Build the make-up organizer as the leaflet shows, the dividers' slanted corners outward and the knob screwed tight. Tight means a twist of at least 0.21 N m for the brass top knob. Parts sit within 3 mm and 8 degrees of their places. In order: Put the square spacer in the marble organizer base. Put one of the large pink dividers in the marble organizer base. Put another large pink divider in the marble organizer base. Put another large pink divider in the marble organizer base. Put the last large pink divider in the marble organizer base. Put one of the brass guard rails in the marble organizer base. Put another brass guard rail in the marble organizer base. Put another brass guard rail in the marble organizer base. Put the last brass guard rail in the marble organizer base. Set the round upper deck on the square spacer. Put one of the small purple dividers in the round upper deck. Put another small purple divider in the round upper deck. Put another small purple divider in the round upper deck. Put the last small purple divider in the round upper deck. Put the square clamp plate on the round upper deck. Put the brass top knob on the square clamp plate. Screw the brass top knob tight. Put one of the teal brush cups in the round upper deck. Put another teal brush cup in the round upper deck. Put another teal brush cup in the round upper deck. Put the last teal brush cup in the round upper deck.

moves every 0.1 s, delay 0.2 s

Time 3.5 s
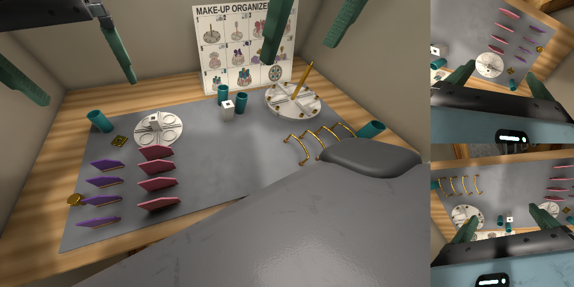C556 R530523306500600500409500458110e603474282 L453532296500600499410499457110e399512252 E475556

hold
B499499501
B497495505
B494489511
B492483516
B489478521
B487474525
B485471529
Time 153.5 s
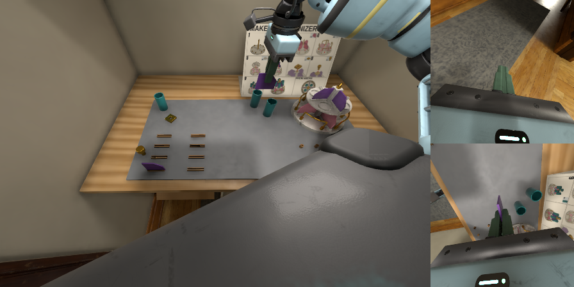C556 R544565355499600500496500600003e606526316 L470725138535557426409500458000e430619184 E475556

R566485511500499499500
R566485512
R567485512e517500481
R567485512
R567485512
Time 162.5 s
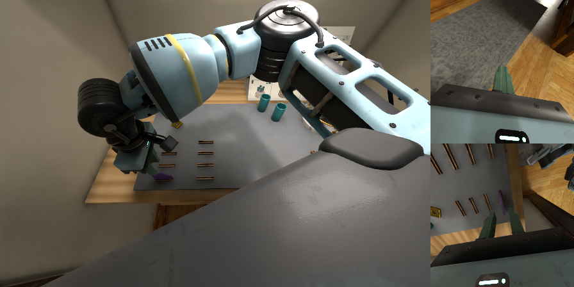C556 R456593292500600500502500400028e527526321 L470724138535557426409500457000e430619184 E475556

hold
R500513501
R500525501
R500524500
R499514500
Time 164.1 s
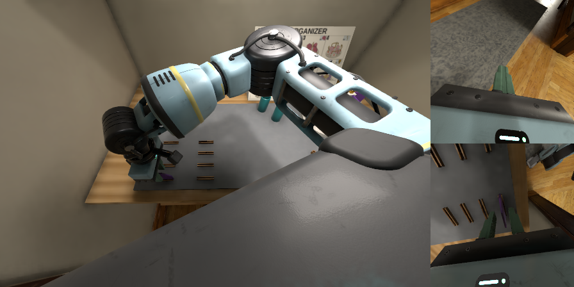C556 R456608292500600500502500400028e525535321 L470724138535557426409500457000e430619184 E475556

hold
R500500500500500500472
hold
hold
hold
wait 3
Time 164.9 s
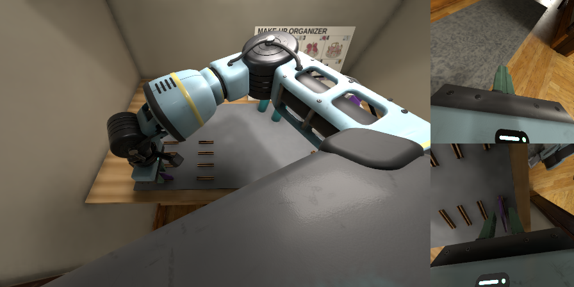C556 R456611292500600500502500400027e525536321 L470724138535557426409500457000e430619184 E475556

hold
hold
hold
R500484500
R501467501
R504451502500503500500e510470502
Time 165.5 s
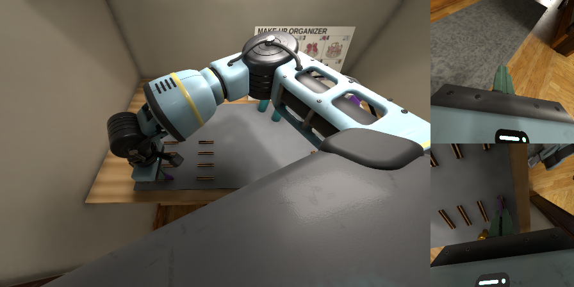C556 R456610292500600500502500400003e525536321 L470724138535557426409500457000e430619184 E475556

R512444505500509500500e516466503
R529453514500523500500e534470509
R547470523499537499500e550478512
R557481528499545500500
R560487529500547500500
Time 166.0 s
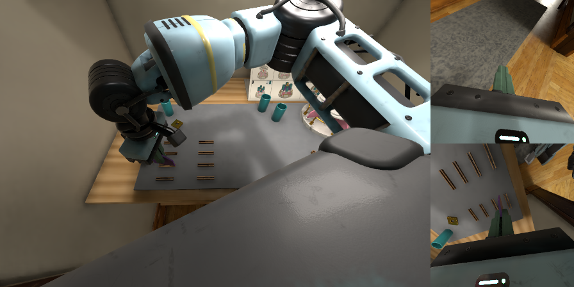C556 R465586297499600500477500403003e534522323 L470725138535557426409500457000e430619184 E475556

R560489530500548499500
R561488530499549499500e568492497
R561489530499548500500e567494491
R560489530500548500500e565497486
R561489530500549499500e564502482
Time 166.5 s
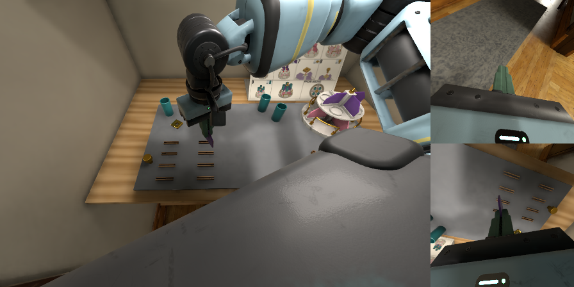C556 R496578313499600500410499455003e569516326 L470725138535557426409500458000e430619184 E475556

R560488529499548499500e558506479
R560488530499548500500e554507475
R560489530500548500500e549509473
R561489530500548499500e543512473
R561488531500548499500e537513474
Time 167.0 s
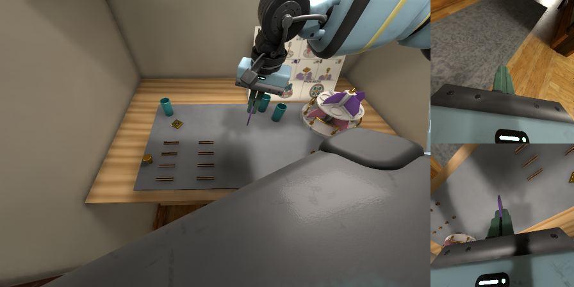C556 R529571329499600500410499543003e602517316 L470724138535557426409500458000e430619184 E475556

R560488531500548499500e530512476
R561488531500548499500
R560489530500548499500
R560488530500548499500
R561488531500548499500
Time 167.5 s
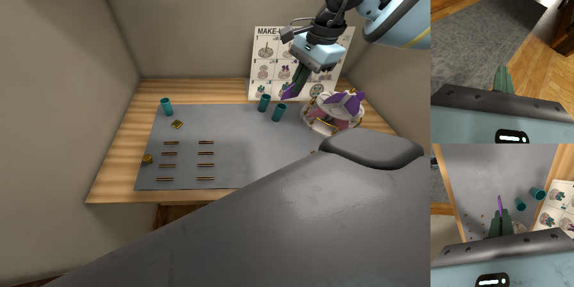C556 R561565345500600500477500597003e622524302 L470724138535557426409500458000e430619184 E475556

R561488531500548499500
R561488531500549499500
R560488531500548499500
R560488531500548499500e495492504
R559490531500547499500e491487508
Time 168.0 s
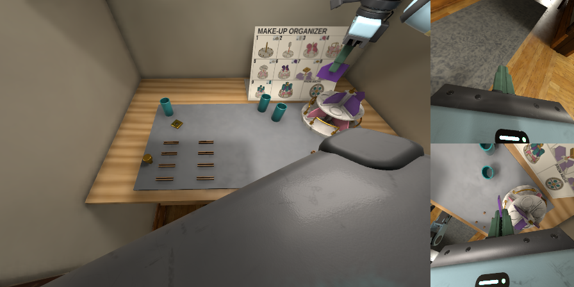C556 R594559361499600499563501578003e628528296 L470724138535557426409500458000e430619184 E475556

R555503528501543499500
R547520525501537499500
R529540516500523498500
R511552507500509498500
R502549502
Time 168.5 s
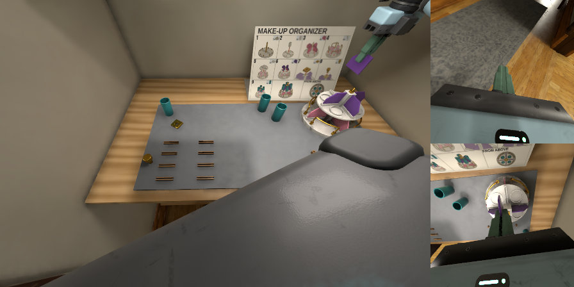C556 R622561375499600499599502511003e624525300 L470724138535557426409500458000e429619184 E475556

R500535501
R499522501
R500513501
hold
R500501500
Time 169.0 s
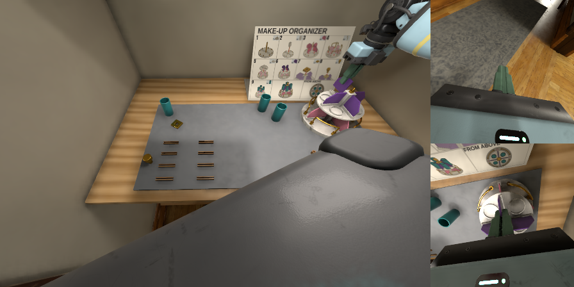C556 R623581376500600499600500508003e626531299 L470724138535557426409500458000e429619184 E475556

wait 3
R500501499
R500502497
R500503495
R500503495
R500503496
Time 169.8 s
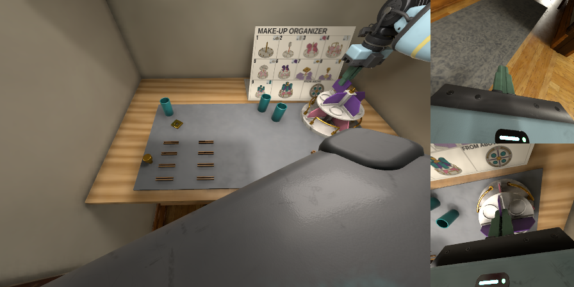C556 R623583375500600499600500508003e626532299 L470724138535557426409500457000e429619184 E475556

R500504497
R500504498
R500504499
R500505500
R500505500
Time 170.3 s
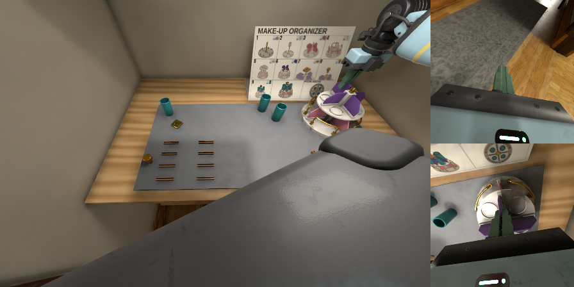C556 R623584373500600499600500508003e628533297 L470724138535557426409500458000e429619184 E475556

R500505500
R500504500
R500504500
R500503500
hold
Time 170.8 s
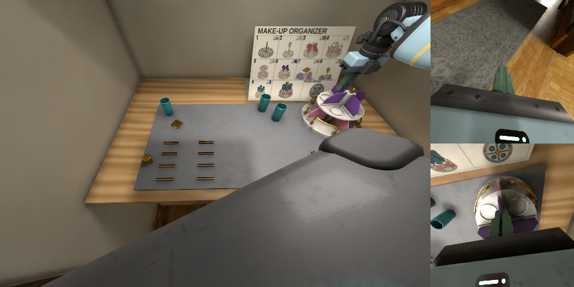C556 R623587373500600499600500508003e628534297 L470724138535557426409500457000e429619184 E475556

hold
R500500500500500500511
hold
hold
R500491500
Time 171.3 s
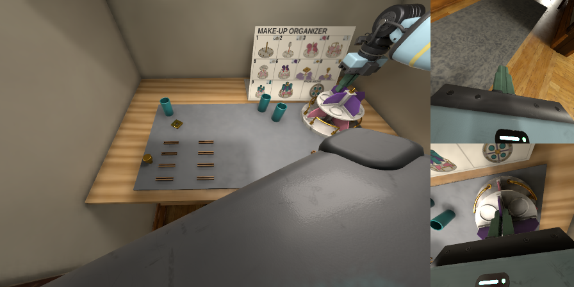C556 R623588373500600499600500508011e628534297 L470724138535557426409500458000e429619184 E475556

R500477500
R495461500500499500500
R487449498500498500540e495485504
R470458496500495500540
R450482494500492500536
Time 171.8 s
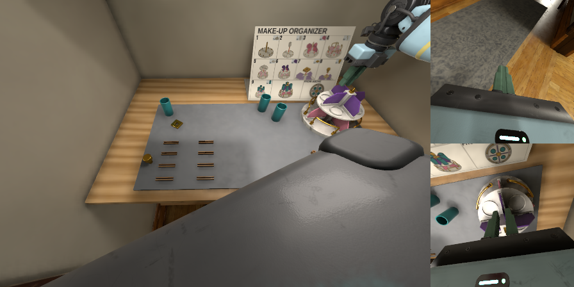C556 R622579373500600499600500509014e627532297 L470724138535557426409500458000e429619184 E475556

R438502493499490499500
R435509493499489500500
R434511493500489500500
R434512493500489501500e485491514
R433512493500489501500
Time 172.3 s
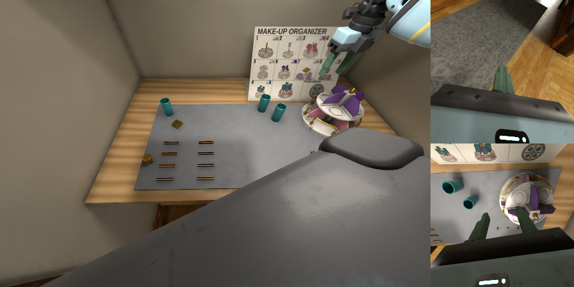C556 R596570370501600499597499523057e624528300 L470725138535557426409500457000e430619184 E475556

R434511493500490501500
R434512492500489501500
R434512492500489501500
R434511492500489500500e463490524
R435511493500490500500
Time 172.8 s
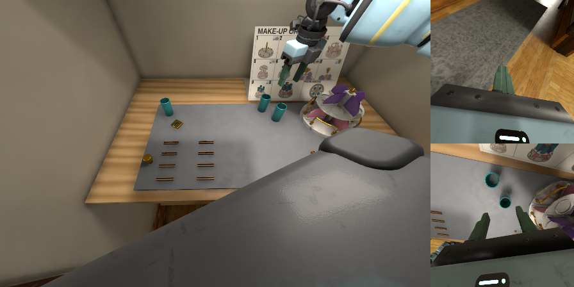C556 R561576366501600500591499542057e613524310 L470725138535557426409500458000e430619184 E475556

R434510493500489501500
R435511493500489501500
R435511493500489501500
R435511493500490500500e448499515
R435511493500490500500e444499512
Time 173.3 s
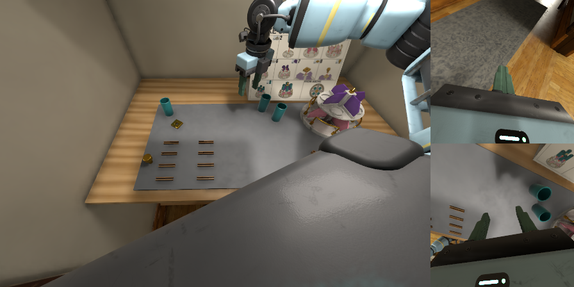C556 R525582362501600500580500560057e591521322 L470724138535557426409500457000e429619184 E475556

R434511493500489501500e442503508
R435512493500489501500
R436511493501489500500
R435511493501489501500
R434513493500490501500
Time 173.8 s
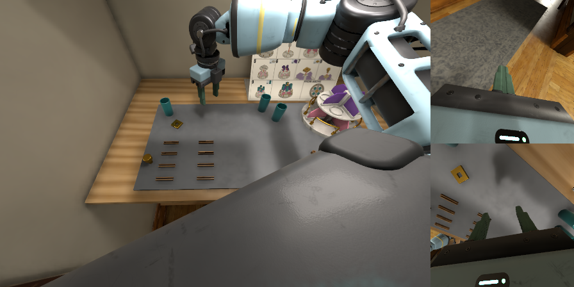C556 R490588358500600499567500575057e560523328 L470724138535557426409500457000e429619184 E475556

R445522495500491500500
R459535496501493500500
R477540498501496501500
R491535501
R499525502
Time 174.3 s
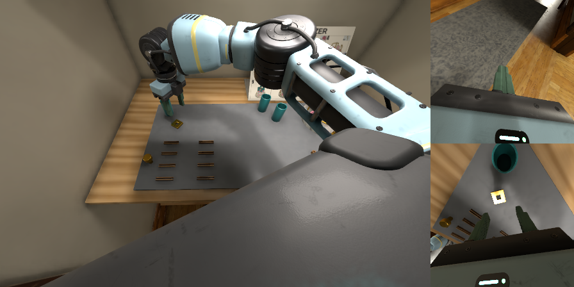C556 R459599354501600499552500585057e528533322 L470724138535557426409500457000e430619184 E475556

R501515501
R501507501
hold
hold
hold
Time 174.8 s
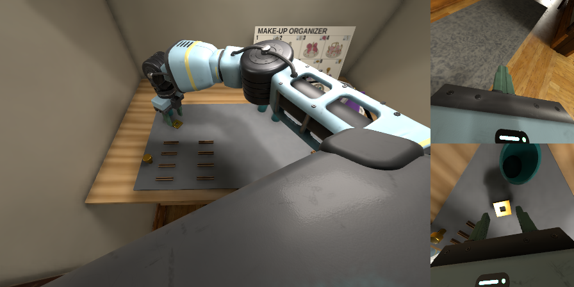C556 R457611354500600500551500586057e525540321 L470724138535557426409500457000e429619184 E475556

hold
R500508500
R500516500500501499500
R500518500
R499513500
R500508500
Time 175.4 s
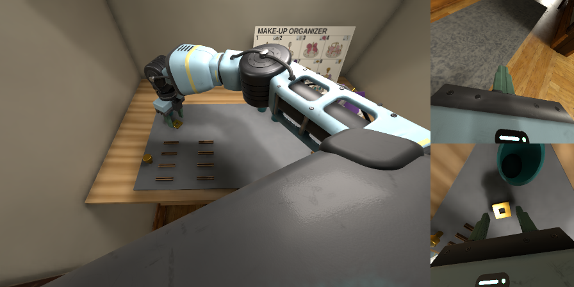C556 R457614354500600500552500586057e524542320 L470724138535557426409500458000e429619184 E475556

hold
hold
R500499500500500500460
R500499500500500500460
R500500500500500500460
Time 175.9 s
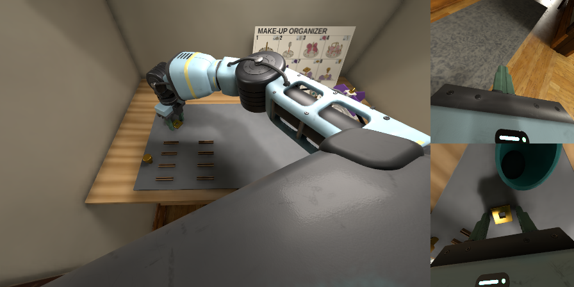C556 R457618354500600500552500585057e523544320 L470724138535557426409500457000e429619184 E475556

R500500500500500500462
hold
hold
R500485500
R501468500
R505449501
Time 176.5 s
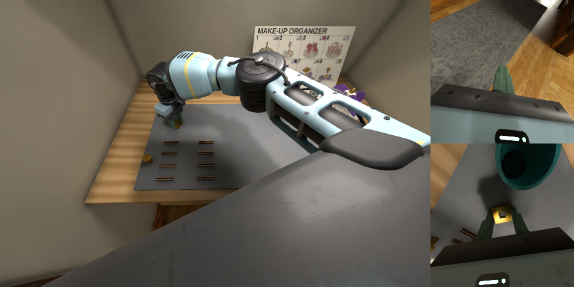C556 R457618354500600500552500585037e523544320 L470724138535557426409500458000e429619184 E475556

R513443500500502500500e521463508
R533452501500506500500e541464513
R554469501499509500500e561473516
R566482503499510500500e568482514
R569488503499511500500e568486508
